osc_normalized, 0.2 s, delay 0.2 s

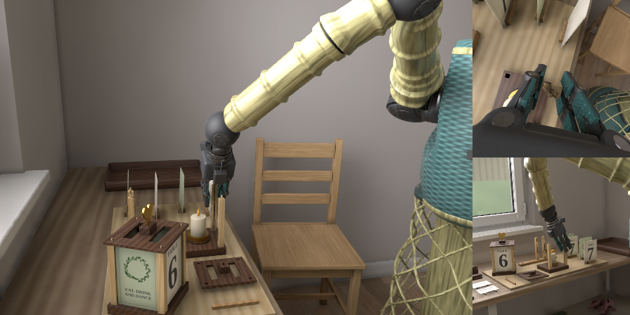R 584 -548 881, -26 -36 -90, -83 56 1, 28. Base. Camera 1324 176 1275, -73 -63 -26, -66 75 3

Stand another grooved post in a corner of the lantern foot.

[-0.003, -0.003, 0.193, 0.000, 0.000, 0.000, 0.49, 0.000, 0.000, 0.000]
